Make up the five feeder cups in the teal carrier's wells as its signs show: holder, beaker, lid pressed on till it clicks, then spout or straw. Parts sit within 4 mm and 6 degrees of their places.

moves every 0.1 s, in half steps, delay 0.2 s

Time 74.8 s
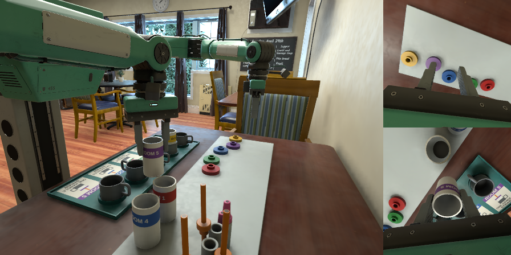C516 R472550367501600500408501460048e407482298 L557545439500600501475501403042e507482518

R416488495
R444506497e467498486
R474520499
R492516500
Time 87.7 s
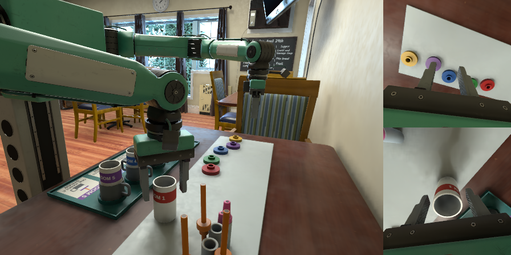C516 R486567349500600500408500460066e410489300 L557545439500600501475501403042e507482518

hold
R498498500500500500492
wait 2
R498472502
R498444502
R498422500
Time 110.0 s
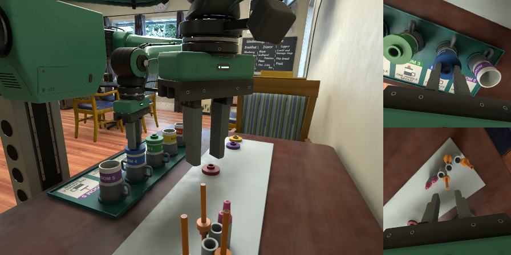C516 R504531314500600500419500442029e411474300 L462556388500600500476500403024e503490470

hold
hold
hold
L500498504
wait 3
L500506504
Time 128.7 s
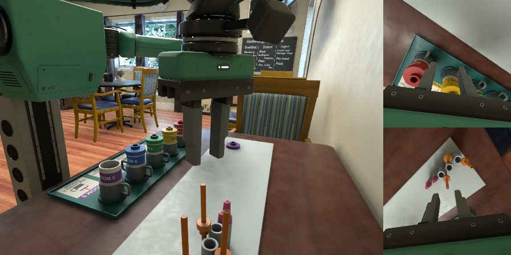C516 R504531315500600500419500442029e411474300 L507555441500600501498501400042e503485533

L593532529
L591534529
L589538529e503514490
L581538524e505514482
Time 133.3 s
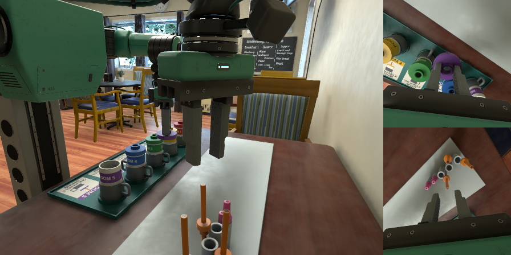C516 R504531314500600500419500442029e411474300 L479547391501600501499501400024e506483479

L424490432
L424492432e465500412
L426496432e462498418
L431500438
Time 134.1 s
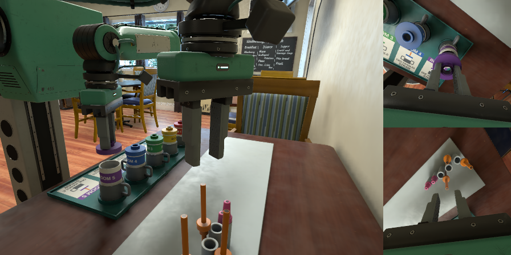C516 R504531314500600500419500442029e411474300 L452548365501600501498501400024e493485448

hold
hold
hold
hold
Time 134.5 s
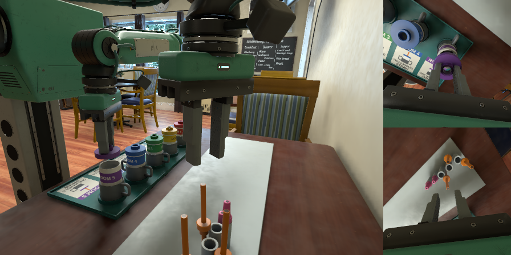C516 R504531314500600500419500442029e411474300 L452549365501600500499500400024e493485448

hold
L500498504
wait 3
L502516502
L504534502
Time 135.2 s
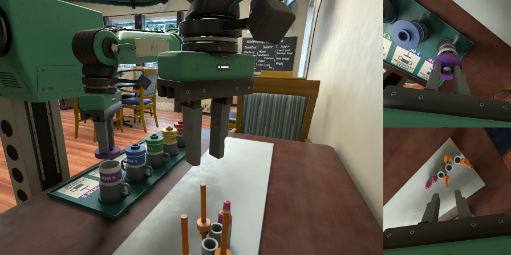C516 R504531314500600500419500442029e411474300 L452549365501600500498500400024e493485448

L504534502
L502526502500500500500
hold
L498502504
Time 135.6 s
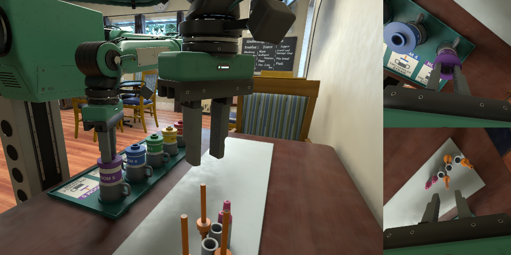C516 R504531314500600500419500442029e411474300 L453556365500600500499500400024e493489448

hold
hold
L500508502
L500516504
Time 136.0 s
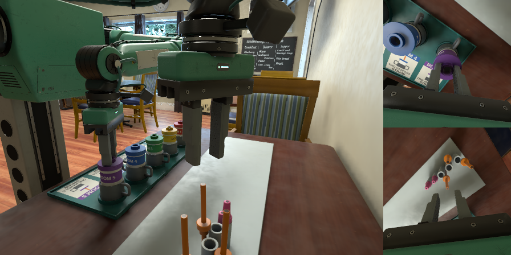C516 R504531314500600500419500442029e411474300 L453556365501600500499500400024e493490448

L500520504
L500526504
L500526504
hold
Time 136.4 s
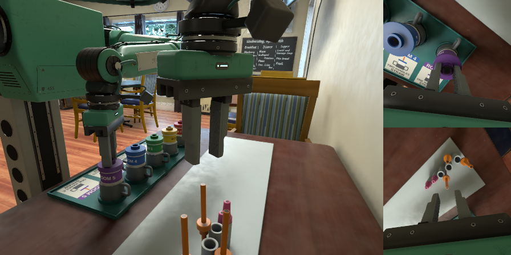C516 R504531315500600500419500442029e411474300 L453557365501600500498500400024e493491448

hold
hold
L500512504
L500502502502500500515
L500500502
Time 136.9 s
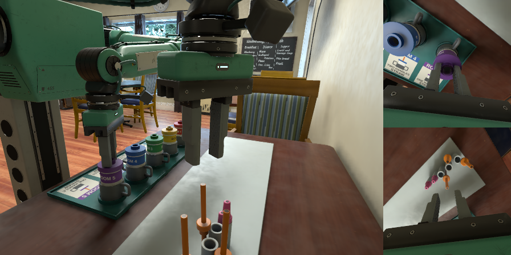C516 R504531315500600500419500442029e411474300 L453557365501600500498500400024e493491448

Le500496500
hold
R498498504 L498496504
R498512502 L500478506
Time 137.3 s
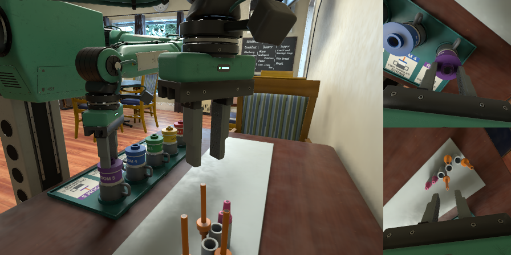C516 R504531314500600500419500442029e411474300 L453557365501600501498501400038e493490448

R498524502 L503460512
R498526504 L514462541
R498520504 L524476573498500500534
R500510504 L533486594e543486586
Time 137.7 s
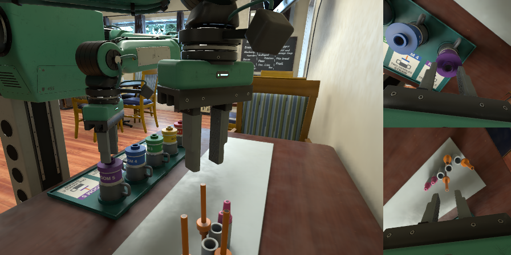C516 R504535314500600500419500442029e411476300 L453552367501600501498501400039e495487452

R500502504 L537488600
L535490602
L535492602
L535492602
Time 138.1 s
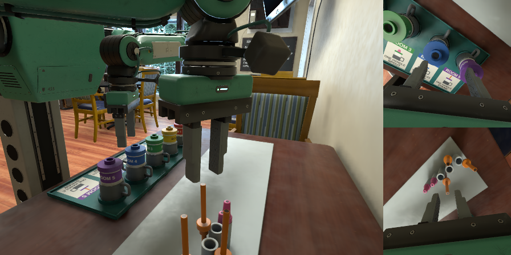C516 R504537315500600500419500442029e411476300 L461549387501600500499500400073e504484472

L537494602
L537494602e512488609
L537494602
L535494600
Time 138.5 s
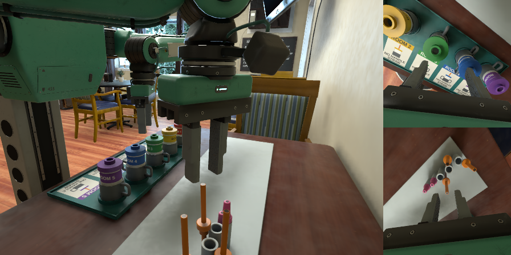C516 R504537314500600500419500442029e411476300 L469548409501600500499500400073e508483496

L535496600
L537496600
L537496600
L535496600e470490615
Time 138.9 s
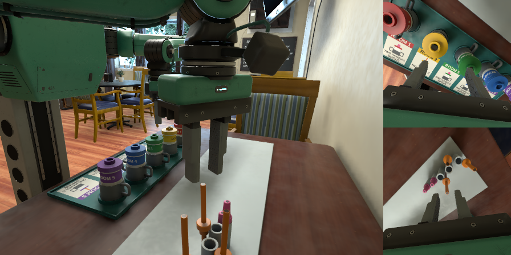C516 R504537315500600500419500442029e411476300 L477547430500600500498500400073e506482521

L535496598
L535494600
L535496600
L537496600
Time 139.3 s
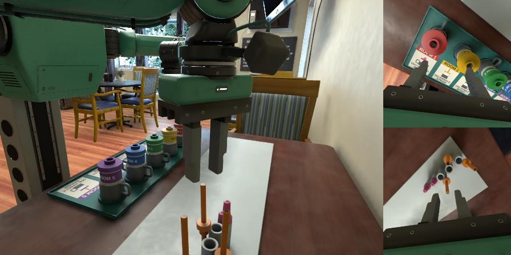C516 R504537315500600500419500442029e411476300 L485546452500600500499500400073e497480547

L535496600
L535496600e431496588
L535498598e430496578
L535496598e426500570
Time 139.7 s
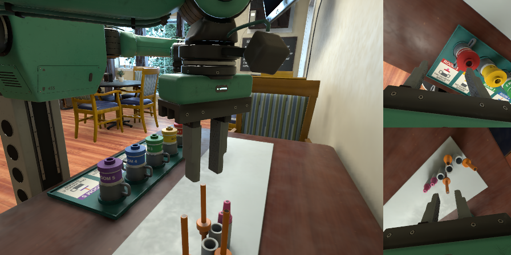C516 R504537315500600500419500442029e411476300 L493545474500600500498500400073e482480569

L537496598e426504564
L535496596e429504554
L533496592e436502545
L526496574
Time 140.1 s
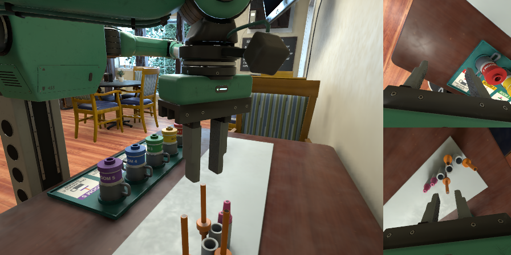C516 R504537315500600500419500442029e411476300 L501545496500600500498500400073e465480584

L517498551
L507498524
hold
hold
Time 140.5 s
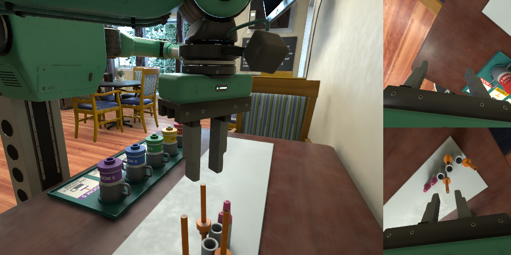C516 R504537315500600500419500442029e411476300 L506545510500600500498500400073e456481589

hold
hold
hold
R496498498 L496498496
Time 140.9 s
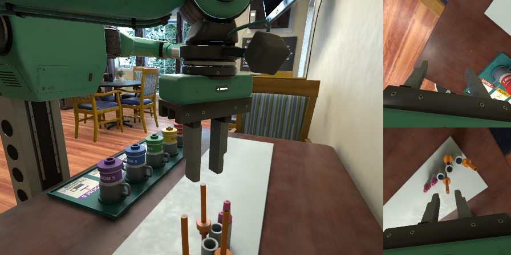C516 R504537315500600500419500442029e411476300 L506545510500600501499501400073e457481589

hold
hold
hold
R498522498
R500546498
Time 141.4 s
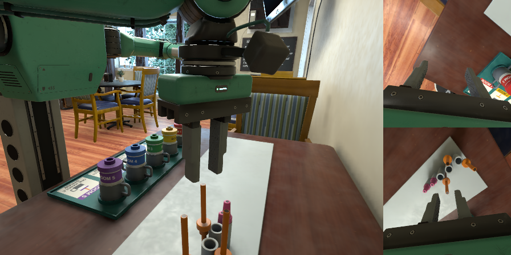C516 R504537315500600500419500442029e411476300 L506545510500600501499501400073e457481589

R500566498
R498572498
R496562498
R498540500
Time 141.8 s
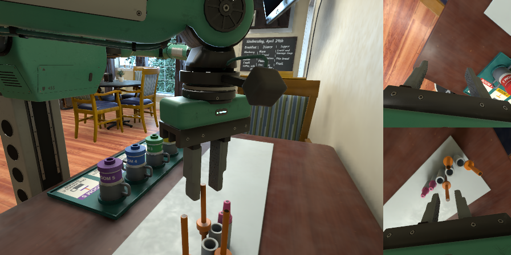C516 R504548314500600500419500442029e412482301 L506545510500600501499501400073e457481588

R498520500
hold
hold
R498496500500500500477
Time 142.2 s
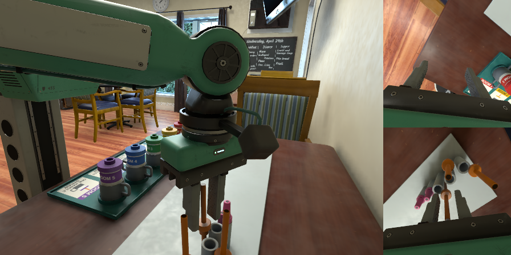C516 R504556314500600500419500442029e412485301 L506545510500600501499501400073e457481589

hold
hold
hold
hold
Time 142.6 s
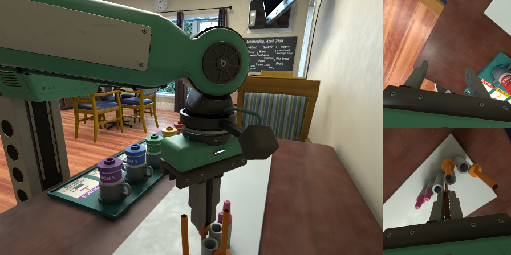C516 R504556314500600500419500442007e413485301 L506545510500600501499501400073e457481589

R498500500500500498497
R498500500500500498504
R496498500
hold
hold
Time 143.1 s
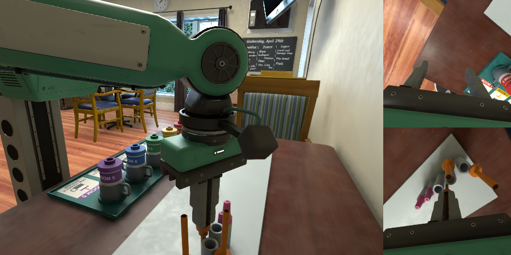C516 R504556314500600500419500442007e412485301 L506545510500600501499501400073e457481589

hold
R498470500
R498440500
R498412500
R494402502
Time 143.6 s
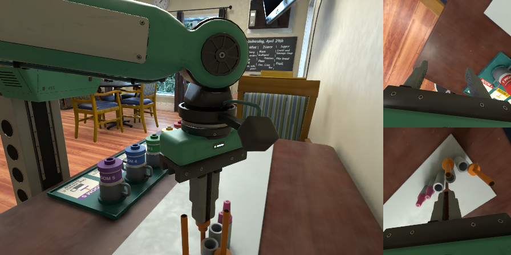C516 R504549314501600500419500442007e412482300 L506545510500600501499501400073e457481588

R492408508e502454502
R487426517 Le504500498
R471450547
R454466576
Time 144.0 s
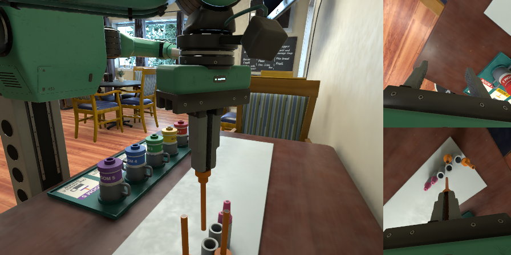C516 R503531316501600500419500442007e410473300 L506545510500600501499501400073e457481589

R445478587
R443480593
R443486595
R443488595
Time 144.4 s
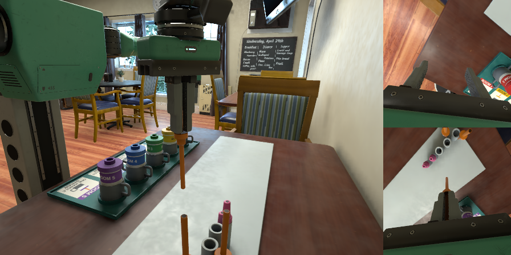C516 R492525334501600499419500442007e406470297 L506545510500600501499501400073e457481589

R443490595
R443490595
R443492595500500502500
R443492595
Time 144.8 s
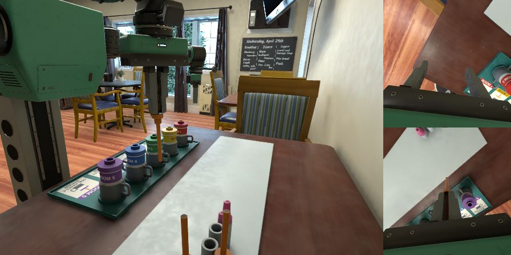C516 R480523355501600500419500442007e406468298 L506545510500600501499501400073e457481588

R443494597
R443498593e531488520
R445502589e537486526
R449506583
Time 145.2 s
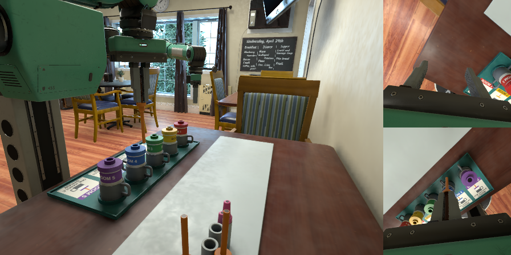C516 R468522376500600499419500442007e412466301 L506545510500600501499501400073e457481588

R465518556
R481526527
R492518508
hold
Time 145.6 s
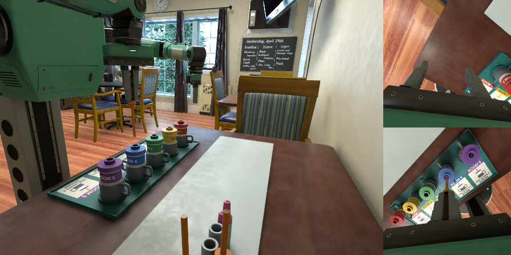C516 R461526389500600500419500442007e418466306 L506545510500600500499500400073e457481588

hold
hold
R502504496506500502500
R506512492510500507500
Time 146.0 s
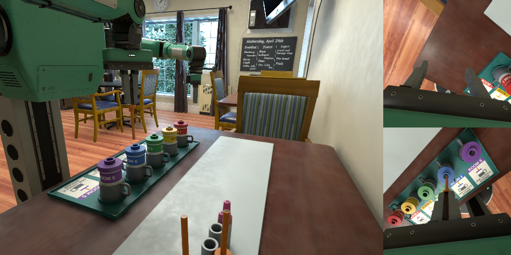C516 R461526389500600500419500442007e418467306 L506545510500600501499501400073e457481588

R506528492508500506500
R502544496504500502500
R500568500
R498580500
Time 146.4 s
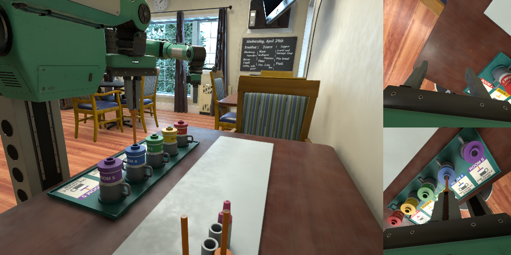C516 R462533388496600505419500442007e418472305 L506545510500600501499501400073e457481588

R498574500e506536502
R498552500
R498526500
hold
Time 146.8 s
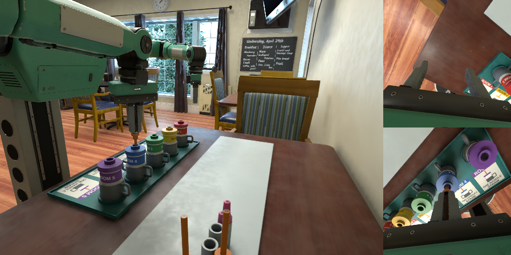C516 R462548388496600505419500442007e419480305 L506545510500600501499501400073e457481588

hold
R496498498
hold
R496502498
R496506498
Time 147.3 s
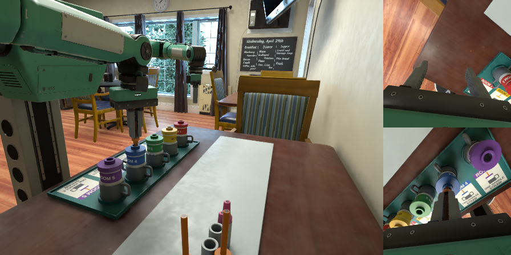C516 R462549388496600505419500442007e418480305 L506545510500600501499501400073e457481588

R496510498
R496512500
R496518498
R496528498
